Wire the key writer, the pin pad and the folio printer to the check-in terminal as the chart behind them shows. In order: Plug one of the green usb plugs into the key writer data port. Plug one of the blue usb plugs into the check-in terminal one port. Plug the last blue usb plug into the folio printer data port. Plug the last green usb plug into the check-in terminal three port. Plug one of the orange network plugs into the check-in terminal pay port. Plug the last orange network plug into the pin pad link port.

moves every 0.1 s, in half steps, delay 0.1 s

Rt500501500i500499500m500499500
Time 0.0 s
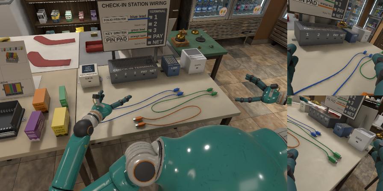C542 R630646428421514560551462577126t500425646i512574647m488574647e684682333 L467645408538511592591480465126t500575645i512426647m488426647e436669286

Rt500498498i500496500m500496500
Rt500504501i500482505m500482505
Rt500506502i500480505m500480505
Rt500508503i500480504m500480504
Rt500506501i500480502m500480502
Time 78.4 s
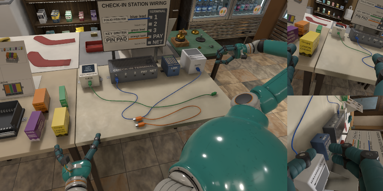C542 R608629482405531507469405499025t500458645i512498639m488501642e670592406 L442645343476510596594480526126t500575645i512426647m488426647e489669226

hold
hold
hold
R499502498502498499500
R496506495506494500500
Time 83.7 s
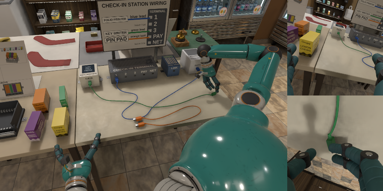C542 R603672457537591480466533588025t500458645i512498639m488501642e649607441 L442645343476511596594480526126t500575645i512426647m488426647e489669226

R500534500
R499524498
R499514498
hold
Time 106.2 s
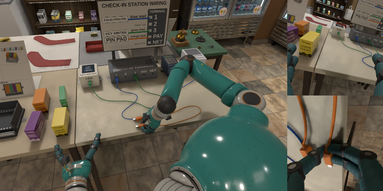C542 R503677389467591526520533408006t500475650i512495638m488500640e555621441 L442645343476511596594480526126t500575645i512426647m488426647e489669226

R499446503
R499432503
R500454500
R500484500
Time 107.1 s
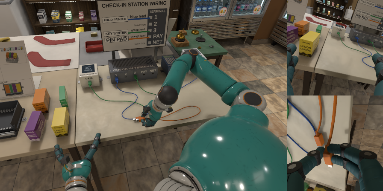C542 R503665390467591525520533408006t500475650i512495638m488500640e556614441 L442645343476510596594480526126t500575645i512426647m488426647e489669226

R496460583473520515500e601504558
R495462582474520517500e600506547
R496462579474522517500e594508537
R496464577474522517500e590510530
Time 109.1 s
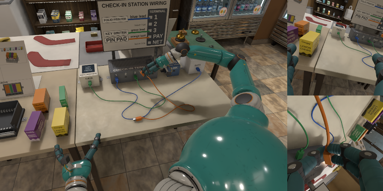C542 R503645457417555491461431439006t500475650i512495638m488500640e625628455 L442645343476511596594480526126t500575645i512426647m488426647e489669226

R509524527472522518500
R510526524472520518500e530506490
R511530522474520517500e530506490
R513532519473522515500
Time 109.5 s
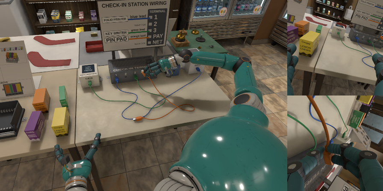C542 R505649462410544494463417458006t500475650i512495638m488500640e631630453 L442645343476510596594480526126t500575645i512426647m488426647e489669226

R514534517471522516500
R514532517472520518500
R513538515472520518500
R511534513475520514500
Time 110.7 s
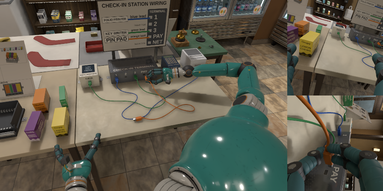C542 R508664471404527506473404496006t500475650i512495638m488500640e636639451 L442645343476511596594480526126t500575645i512426647m488426647e489669226

R499508509
hold
hold
hold
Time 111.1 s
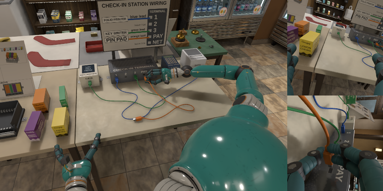C542 R508665472404527506473404496006t500475650i512495638m488500640e636641451 L442645343476510596594480526126t500575645i512426647m488426647e489669226

R493504504501504497500
R492506509501508497500
R496500508500508500500e489440510
R494500496496504501500e482438508 Le500498500
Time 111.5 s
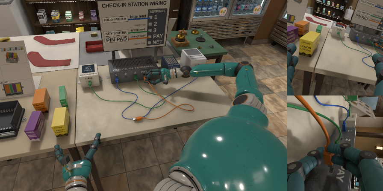C542 R507666474404528510472404497006t500475650i512495638m488500640e633632452 L442646343476511596594479526126t500575645i512426647m488426647e489669226

R492500496498504501500e475436508
R498504513500510500500e475438506
R504508524501512497500e482460504
R501504523501508497500
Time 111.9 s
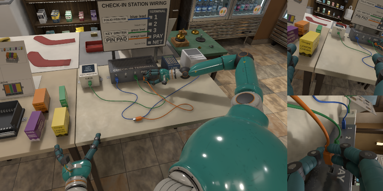C542 R506665476405527516473404499006t500475650i512495638m488500640e629620453 L442645343476510596594480526126t500575645i512426647m488426647e489669226

R496506514
R492502509
R487500500500494500500
R491500497500492500500e513558500
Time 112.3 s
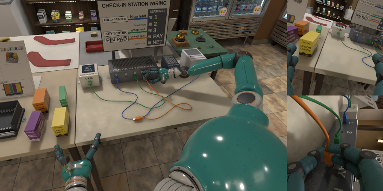C542 R505666478405528516472404499006t500475650i512495638m488500640e627621454 L442645343476511596594479526126t500575645i512426647m488426647e489669226

R496502506502494499500e518578498
R492500509502492499500e511588494
R497496516502490499500e509606489
R517498526501492502500e517604480
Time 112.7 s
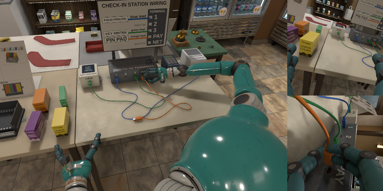C542 R503666477405529508471404497006t500474650i512495638m488500640e630641453 L442645343476510596594480526126t500575645i512426647m488426647e489669226

R519496525i500499497m500496498e513566483
R511498522i500499496m500495497e506522494
Ri500499496m500494496
Ri500496497m500491495
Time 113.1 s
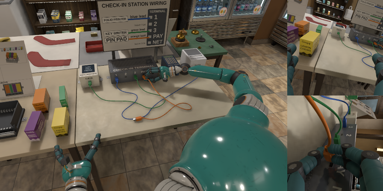C542 R506666479404528506471404497007t500476650i512497635m488501640e633649451 L442645343476510596594479526126t500575645i512426647m488426647e489669226

Ri500493498m500488493
Ri500492500m500486492e494496502
R495500512e496478506
Re495460510
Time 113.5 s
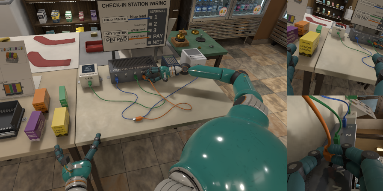C542 R506666479404528506472404496006t500474650i512495636m488499640e632647451 L442645343476510596594480526126t500575645i512426647m488426647e489669226

R496502514e495458510
Re494462508
R499502515500502500500e494466506
Re493474504
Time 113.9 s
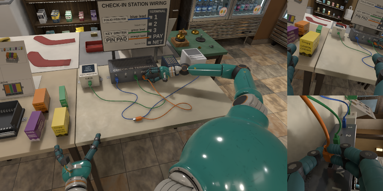C542 R506666478404528505472404496006t500474650i512495636m488499640e632639452 L442645343476510596594480526126t500575645i512426647m488426647e489669226

Re493476504
hold
R499504515e493478504
Re492478502
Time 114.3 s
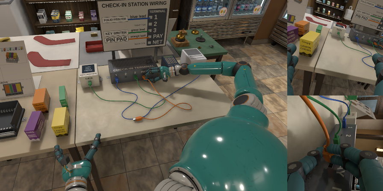C542 R506666478404527505472404497006t500474650i512495636m488499640e631636453 L442645343476510596594480526126t500575645i512426647m488426647e489669226

Ri500499499m500498499
R502504506
R504506494m500497498
R505504484i500496498m500493496
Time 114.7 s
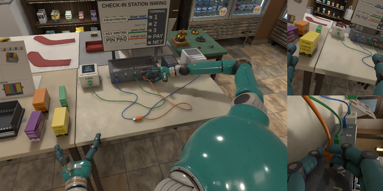C542 R507666478404527506472404496006t500476650i512497637m488501641e632633453 L442646343476511596594479526126t500575645i512426647m488426647e489669226

R505500477500502500500i500494497m500490494
R505498484501510502500i500491496m500488493
R503498489501520504500
R501500491502524506500e506506498
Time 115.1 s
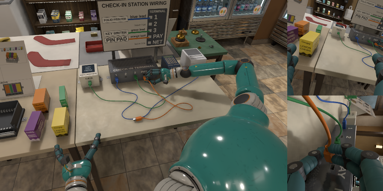C542 R507666475404526514474404498006t500475650i512496637m488500640e633631452 L442645343476510596594480526126t500575645i512426647m488426647e489669226

R501498491502526508500
R501500491500526506500
R500494494500526506500
R501498496501516504500
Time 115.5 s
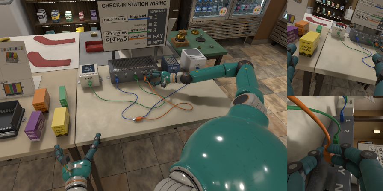C542 R508666474407521530478402501006t500475650i512496637m488499640e634634452 L442645343476510596594480526126t500575645i512426647m488426647e489669226

R501500497501506502500
R500500500
hold
hold
R500500500501490496500
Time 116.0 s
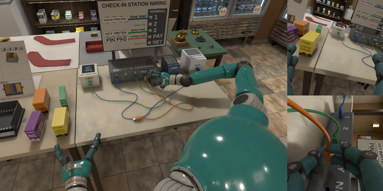C542 R508665473408520535479402502006t500475650i512496637m488499640e633635452 L442645343476511596594480526126t500575645i512426647m488426647e489669226

R499498498500480494500
R500498500501484496500
R500500500
hold
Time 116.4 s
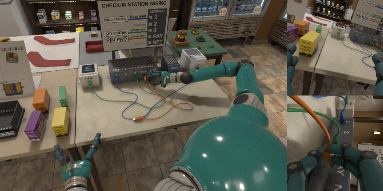C542 R508665473406523526476403499006t500475650i512496637m488499640e634633452 L442645343476511596594480526126t500575645i512426647m488426647e489669226

hold
R496504514497510499500
R492506526497520499500
R489506525499516498500
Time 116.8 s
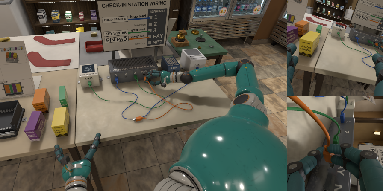C542 R507666475408523530476403502006t500475650i512496637m488499640e632633453 L442645343476510596594480526126t500575645i512426647m488426647e489669226

R491504518
R494500513
R494500506
R496504508500496500500i500498499m500497499
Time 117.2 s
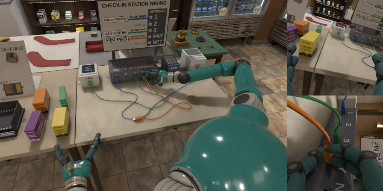C542 R505666478409524534476403503006t500475650i512496637m488499639e630633453 L442645343476510596594480526126t500575645i512426647m488426647e489669226

R497504509500492500500i500497498m500495499
R502502514498488501500i500496497m500493498
R506500519498486501500i500494495m500490496
R506502517500490500500i500492494m500487494
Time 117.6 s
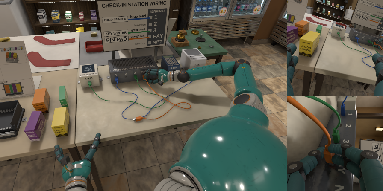C542 R505666480407524528476403502006t500475650i512497637m488501641e631633453 L442645343476510596594480526126t500575645i512426647m488426647e489669226

Ri500491494m500486493
hold
hold
R502502514497494499500
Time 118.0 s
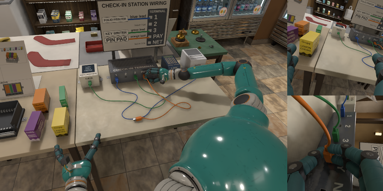C542 R506666480406524524476403501006t500475650i512496636m488500641e631633453 L442645343476510596594480526126t500575645i512426647m488426647e489669226

R504500518495488497500
R502500518497498499500
R498504513504512501500
R495506512509520501500
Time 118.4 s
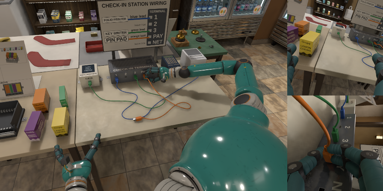C542 R506665481405525520475403502006t500474650i512495636m488499640e632632453 L442645343476510596594480526126t500575645i512426647m488426647e489669226

R495506512509518501500
R499504517503502501500
R502502520496488499500i500499501m500498498
R504502518i500498501m500497496
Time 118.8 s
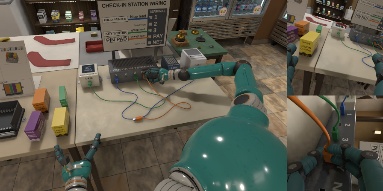C542 R506666480406523525476403500006t500474650i512496636m488499640e631634453 L442645343476510596594480526126t500575645i512426647m488426647e489669226

R501502516499502498500i500497501m500496495
R499502515502506499500i500495500m500493494
Ri500493499m500490493
Ri500491498m500488494
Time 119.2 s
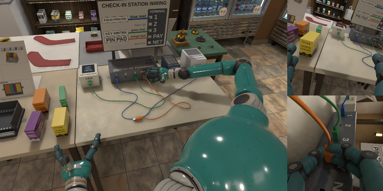C542 R506666481406524523475403501006t500475650i512496637m488500639e631633453 L442645343476510596594479526126t500575645i512426647m488426647e489669226

hold
R502502512500502500500
R503500516497496499500
R504500518495490497500
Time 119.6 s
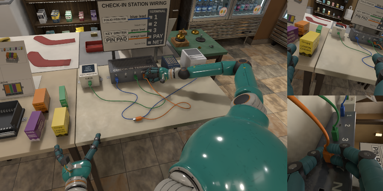C542 R506665481405524521475403501006t500474650i512494638m488498639e631633453 L442645343476510596594480526126t500575645i512426647m488426647e489669226

R503502516499500498500i500501497m500498500
R499504511506514500500i500503498
R499504509509520503500i500504498m500497500
R499502509509518503500i500500497m500494499
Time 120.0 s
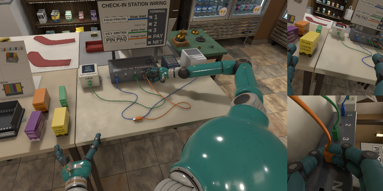C542 R506666481406524526475403500007t500476650i512498636m488501640e631633453 L442645343476510596594480526126t500575645i512426647m488426647e489669226

R500500513503502501500i500497498m500490497
R501498515496486499500i500493498m500487494
hold
R500500513500502500500i500496501m500496497
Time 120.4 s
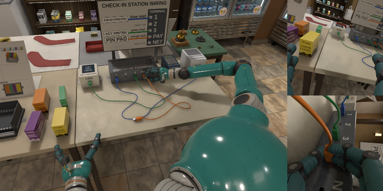C542 R506666482405524522476403500006t500475650i512497636m488500641e631633453 L442645343476510596594480526126t500575645i512426647m488426647e489669226

Ri500494501m500495496
Ri500492500m500493494
Rm500491493
R500502513i500491498m500489492
R499502511i500491497m500488493
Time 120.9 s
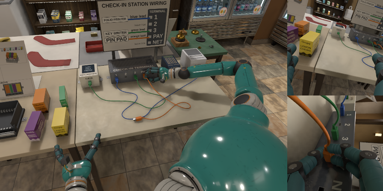C542 R506665481406524523476403501006t500474650i512495637m488498638e631633453 L442645343476510596594480526126t500575645i512426647m488426647e489669226

R499504503
R499504496
R498504494i500500498m500500501
Ri500502498m500500502
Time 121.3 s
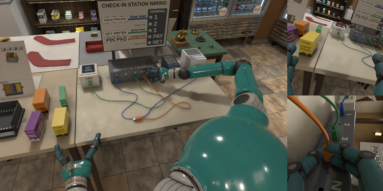C542 R506665481406524524476403500006t500473650i512494638m488498638e631633453 L442645343476511596594480526126t500575645i512426647m488426647e489669226

Ri500503498m500499502
Ri500499497m500496501
Ri500495495m500492498
Rt500484499i500500499m500497501
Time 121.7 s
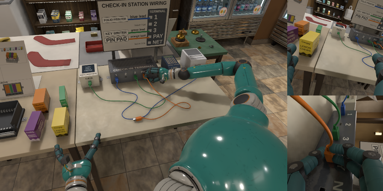C542 R506666481406524525475403500007t500476650i512499636m488501642e631633453 L442645343476511596594480526126t500575645i512426647m488426647e489669226

Rt500483499i500502501m500499501
Rt500483499i500503503m500501502
Rt500482498i500502503m500504501
Rt500485498m500505500
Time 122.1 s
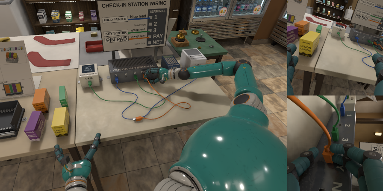C542 R506666481406524524476403500028t500457649i512501638m488502644e631633453 L442645343476511596594480526126t500575645i512426647m488426647e489669226

Rt500491499i500499500m500506499
Rt500499499i500499500m500501499
Rt500500499m500498500
Rt500500498m500497500
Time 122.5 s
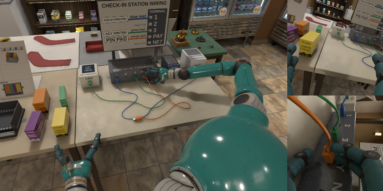C542 R506666481406524524476403500034t500452647i512500639m488505643e631633453 L442645343476511596594480526126t500575645i512426647m488426647e489669226

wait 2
Rt500499501
Rt500498502
Rt500508500i500498500m500498499
Rt500513498
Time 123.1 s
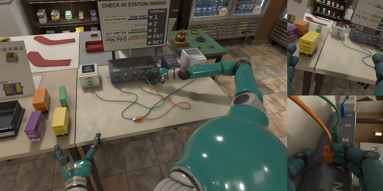C542 R506666481406524524475403500032t500452647i512500639m488503643e631633453 L442645343476510596594480526126t500575645i512426647m488426647e489669226

Rt500512497i500498500m500498499
Rt500502499
Rt500497500
Rt500495501
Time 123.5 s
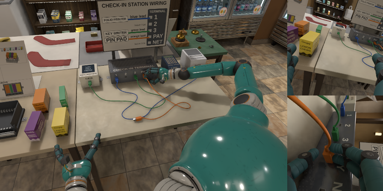C542 R506666481406524524476403500021t500462645i512498639m488502642e631633453 L442645343476510596594480526126t500575645i512426647m488426647e489669226

hold
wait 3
R504496501
R515488499
R538478488
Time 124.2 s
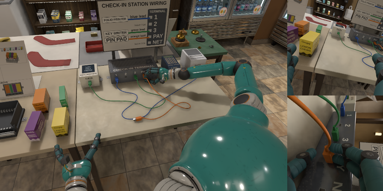C542 R506665481406524524476403500025t500458646i512498639m488501642e633632453 L442645343476511596594479526126t500575645i512426647m488426647e489669226

R554466472e552454479
R545446458e543436478 Le500502500
R525434448502498499500e531434479
R517454442508488498500
